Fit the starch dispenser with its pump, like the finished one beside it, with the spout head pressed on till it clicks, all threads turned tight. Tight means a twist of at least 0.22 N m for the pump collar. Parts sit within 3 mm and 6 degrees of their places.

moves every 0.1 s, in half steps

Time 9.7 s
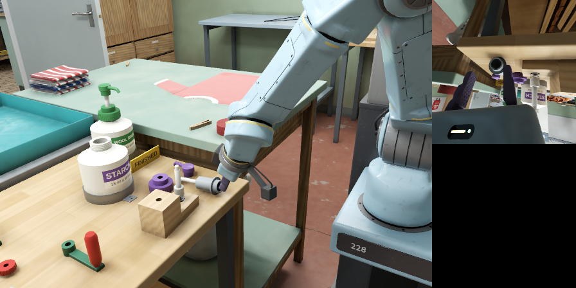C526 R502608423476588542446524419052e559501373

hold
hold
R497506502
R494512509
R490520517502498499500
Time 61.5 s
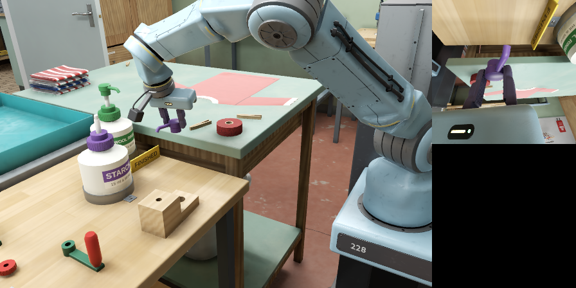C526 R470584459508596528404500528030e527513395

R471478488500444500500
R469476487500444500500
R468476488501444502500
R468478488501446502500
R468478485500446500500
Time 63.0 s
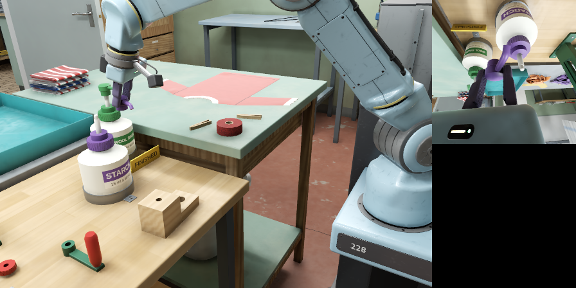C526 R443566446472596509473501404030e534503416

R474484486498458501500
R482488491500470500500
R489492495500482500500
R496496498500492500500
hold
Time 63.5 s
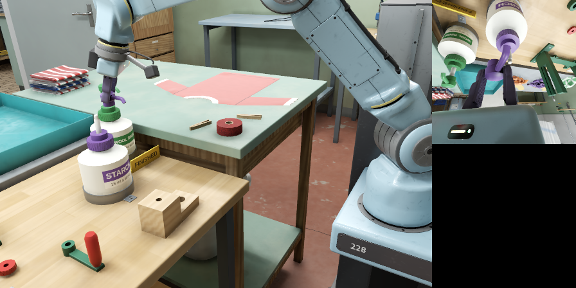C526 R439563444471596501497500400030e532504420

hold
hold
hold
R493502493
R484504487500498500500
R474506476
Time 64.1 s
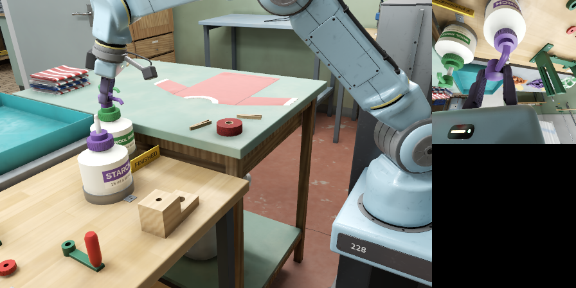C526 R437564443471596501498500400030e531505420

R471506474
R476510478
R485512488
R494512494
R498514497
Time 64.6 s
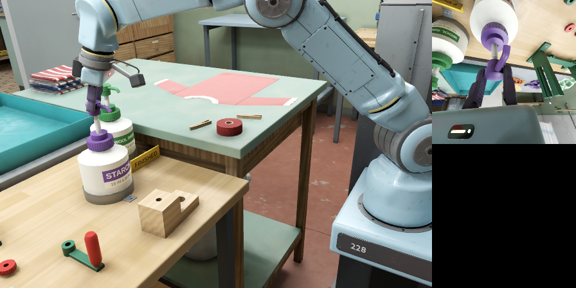C526 R432566438471596501498500400030e526509418

R500514500
R500514500
R500516500
R500518500
R500520500
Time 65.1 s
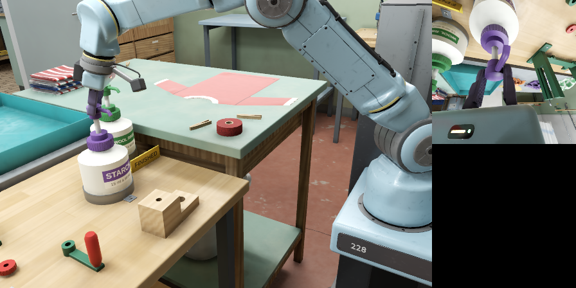C526 R432568438470595501498501400030e526509418

R499522498
R499526498
R499522498
hold
hold
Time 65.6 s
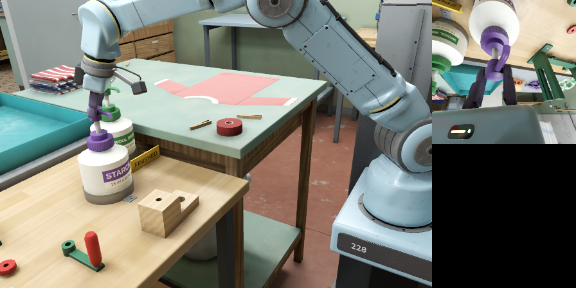C526 R432569438470595502498501400030e526509417

R499512498
R499504498
R497494499
R500488500
R500488500
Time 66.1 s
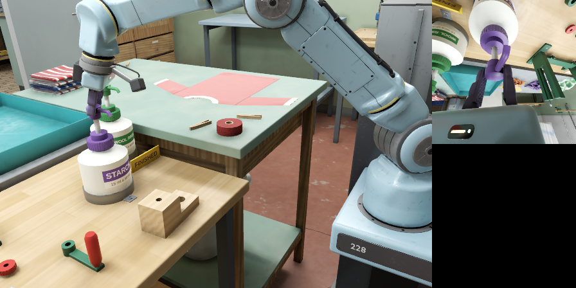C526 R432568438471596501498500400030e526510418

hold
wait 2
R500502500
R500508500
R500512500
R500512500
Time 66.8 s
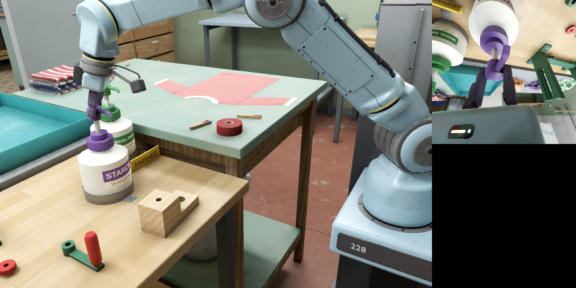C526 R432569438471596501498500400030e526510418

R500508500
hold
hold
R500506500499500498520
hold
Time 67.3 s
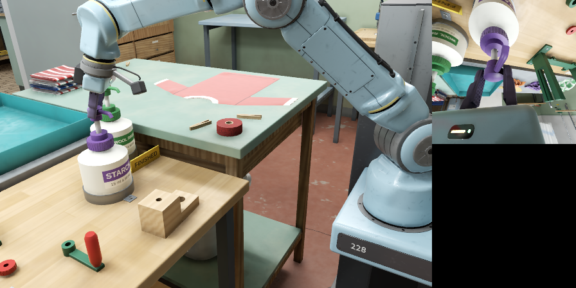C526 R432569438471596501498500400033e526510418

hold
R500500500
hold
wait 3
R501492494
R502482489
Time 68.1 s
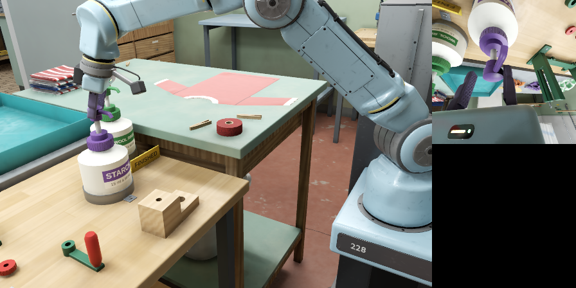C526 R432569437471596501498500400050e526510418

R508462490
R518444498
R539432500
R558432500
R560440500
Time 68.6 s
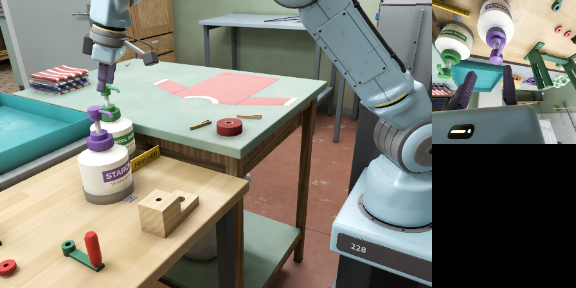C526 R442553436471596501498500400050e535502417

R552454502
R536470500
R523480499
R511492502
hold
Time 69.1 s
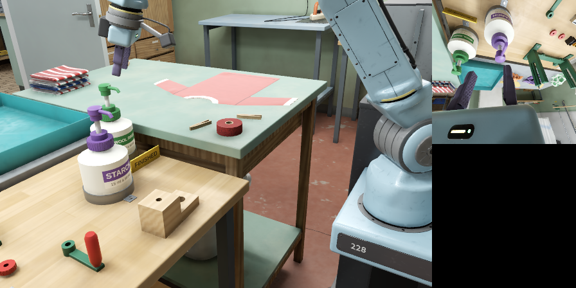C526 R449547437471596501498500400050e544496417

R500500500
hold
hold
hold
hold
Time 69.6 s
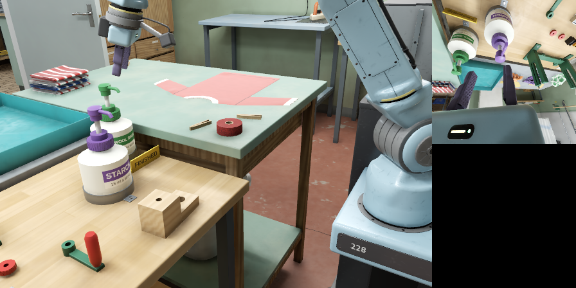C526 R449547436471596501498500400050e544496417

hold
hold
hold
hold
hold
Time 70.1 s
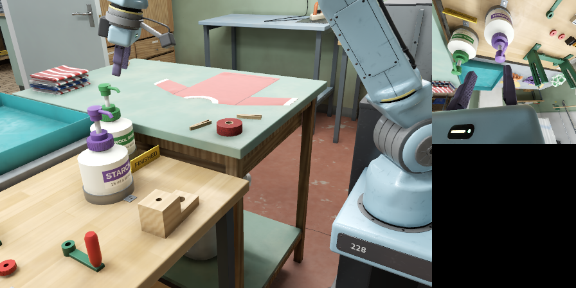C526 R449547436471596501498500400050e544496417

done
